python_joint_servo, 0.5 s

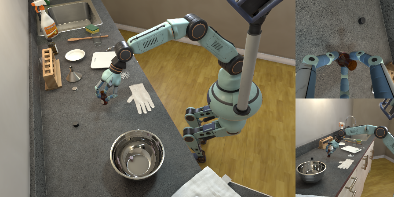R joints -32 32 63 2 44 49, 601 396 84, 39 37 -85, 89 -39 23, 28, tips 0 -24 146, 18 10 146, -19 10 146. Torso joints 161. Camera 231 1058 838, 15 -67 -73, -98 -20 -1
arm.servo_j([-0.552, 0.559, 1.099, 0.041, 0.770, 0.849])
arm.gripper.move(0.028)
arm.move_thumb(0.000, -0.024, 0.146)
arm.move_index(0.018, 0.010, 0.146)
arm.move_middle(-0.019, 0.010, 0.146)
torso.move(0.161)

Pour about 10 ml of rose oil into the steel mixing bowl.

arm.servo_j([-0.667, 0.512, 1.085, 0.225, 0.864, 0.916])
arm.gripper.move(0.014)
arm.move_thumb(0.000, -0.012, 0.141)
arm.move_index(0.004, 0.002, 0.138)
arm.move_middle(-0.004, 0.002, 0.138)
